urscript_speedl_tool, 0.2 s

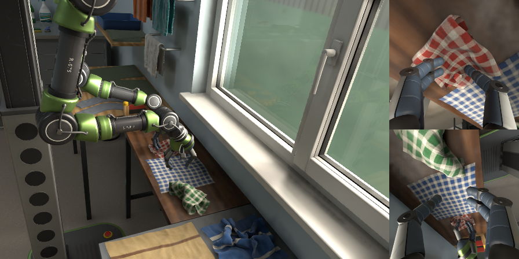R 10 703 988, -3 99 17, -98 0 -18, 47, tips 0 -33 146, 12 32 147, -12 31 147. L -69 804 1251, 0 100 0, 92 0 -40, 38, tips 0 28 145, 12 -27 147, -12 -27 147. Base. Camera 822, 5 48 88, 99 -10 0

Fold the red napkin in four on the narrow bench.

speedl(in_tool([0.000, 0.000, 0.000, 0.00, 0.00, 0.00]), a=5) # right
rq_move(159) # right
set_thumb([0.000, 0.000, 0.000]) # right
set_index([0.000, 0.000, 0.000]) # right
set_middle([0.000, 0.000, 0.000]) # right
speedl(in_tool([0.000, 0.000, 0.000, 0.00, 0.00, 0.00]), a=5) # left
rq_move(204) # left
set_thumb([0.000, -0.058, 0.003]) # left
set_index([0.000, 0.027, -0.001]) # left
set_middle([0.000, 0.027, -0.003]) # left
set_base([0.000, 0.000, 0.00])
